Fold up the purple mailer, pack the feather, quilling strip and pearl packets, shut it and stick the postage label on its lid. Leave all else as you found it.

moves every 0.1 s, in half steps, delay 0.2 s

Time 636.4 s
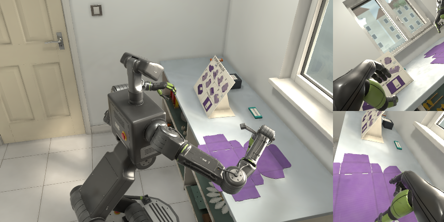C534 R608750531478597506540504591065t515492624i515600626m506543574r490540566l478539559e566718448 L509750661571570493430571507047t515484624i521422625m504422625r487422622l473420609e417764615

R505530534503482505500 L539506463500498500500
R514564563507464512500 L580512425499498503500
R519580574509456516500 L595514410500498504500
R516572568509460513500 L589512409500496504500
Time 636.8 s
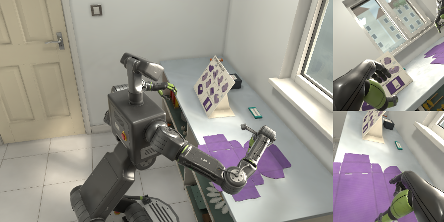C534 R608752534476597506535503593065t515492624i515600626m506543574r490540566l478539559e567719451 L512750658571571493430571507047t515484624i521422625m504422625r487422622l473420609e418765614

R505542543506476506500 L578512401501496502500e541528458
R499510512 L568512395501496502500e546530446
L559510386501496502500e545530435
R499498494499500498500 L553512383501496502500e539526429
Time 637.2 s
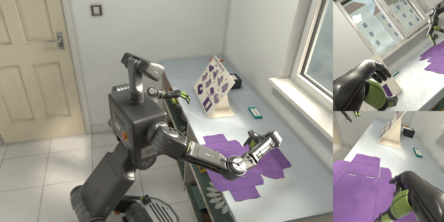C534 R612767548465594503509500600065t515492624i515600626m506543574r490540566l478539559e572726474 L532754638568573495427568505047t515484624i521422625m504422625r487422622l473420609e426770607

L547514381499496503500e522516445
R499498503500500500500 L543514381500496504500e508506464
L538516380e508504468
L532516378499498503500e512506464
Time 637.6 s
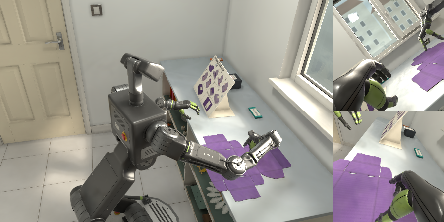C534 R612767547466594503508500600065t515492624i515600626m506543574r490540566l478539559e572726474 L544757613567575497426567503047t515484624i521422625m504422625r487422622l473420609e434776594

L521516379500496504500e512506459
L512514380502496504500e507504458
L500516377501496502500e499502455
L488516377499496503500e494502455
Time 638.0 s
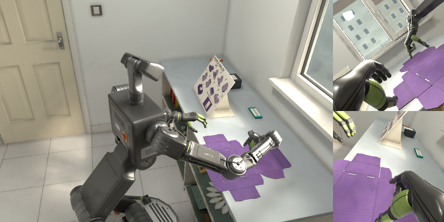C534 R612767547466594503508500600065t515492624i515600626m506543574r490540566l478539559e572726475 L552761586564577499423564501047t515484624i521422625m504422625r487422622l473420609e436777585

L478514378500496504500e492500459
L473512387e487496455
L482506433e488496465
L493502479e496498488
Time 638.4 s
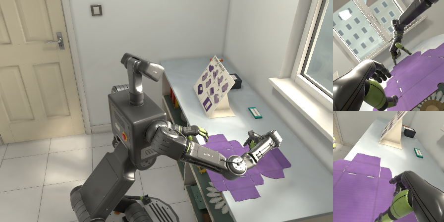C534 R612767547466594503508500600065t515492624i515600626m506543574r490540566l478539559e572726475 L550765558562578501422562498047t515484624i521422625m504422625r487422622l473420609e435777575

Le501500502
hold
L497498504
hold
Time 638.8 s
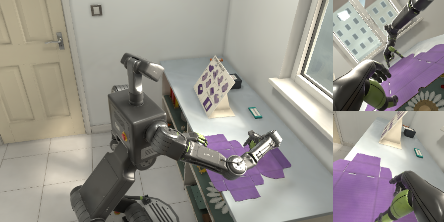C534 R612767547466594503508500600065t515492624i515600626m506543574r490540566l478539559e572726475 L548766549562578501422562498047t515484624i521422625m504422625r487422622l473420609e433777570

hold
R496496500
hold
R496498500
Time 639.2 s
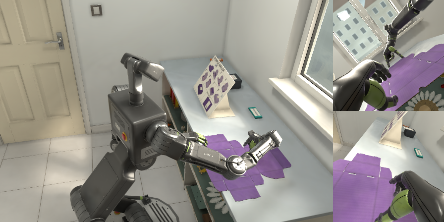C534 R612767547466594503508500600065t515492624i515600626m506543574r490540566l478539559e572726475 L548766549562579501422562498047t515484624i521422625m504422625r487422622l473420609e433777571

hold
hold
R505530493 L503516494500498500500
R511560487500498500500 L509532486
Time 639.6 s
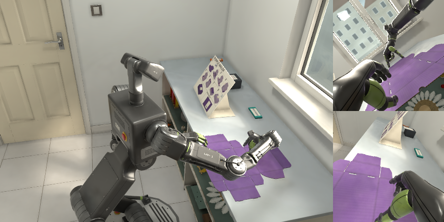C534 R611767547466594503508500600065t515492624i515600626m506543574r490540566l478539559e572726474 L548766550562579501421562498047t515484624i521422625m504422625r487422622l473420609e433777571

R509562488 L509538484498498501500
R505548493500498500500 L508534485
R501536497 L504520491
R498524501
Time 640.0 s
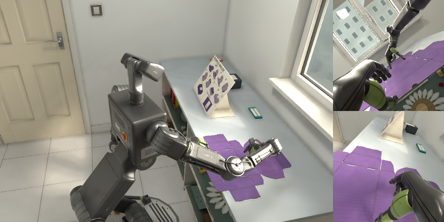C534 R613779545465594503507500600065t515492624i515600626m506543574r490540566l478539559e571729477 L550773547561579502421561497047t515484624i521422625m504422625r487422622l473420609e432776567

R496518500
Ri499503499
hold
Ri498504498
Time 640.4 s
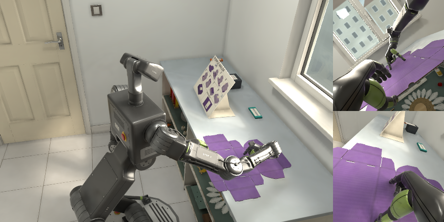C534 R614781545466594503507499600066t516491624i516600626m506543574r490540566l478539559e570731479 L550775546562579502421562497047t515484624i521422625m504422625r487422622l473420609e432776566

Rt498502500i498504498
Ri498505498
Ri498506498
Rt498503501 L502500504
Ri498506498 L503500505
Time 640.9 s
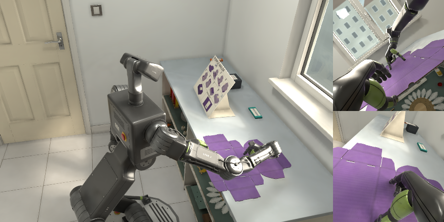C534 R614781545466594503507499600066t516490623i516599626m506543574r490540566l478539559e570731479 L550775546561579502421561497047t515484624i521422625m504422625r487422622l473420609e432776566

Rt498503501
hold
R497516499
Rt497503501 L502510504
L507530508
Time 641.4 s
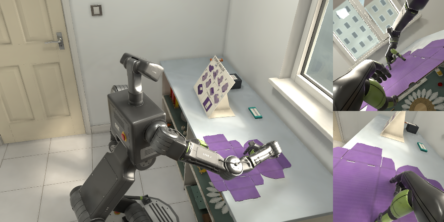C534 R614781545466594503507499600067t516491624i515603625m506543574r490540566l478539559e570731479 L550775546561579502421561497047t515484624i521422625m504422625r487422622l473420609e432776566

L513540511500502500500
Ri498502499 L521536509
L527524508
L532510508
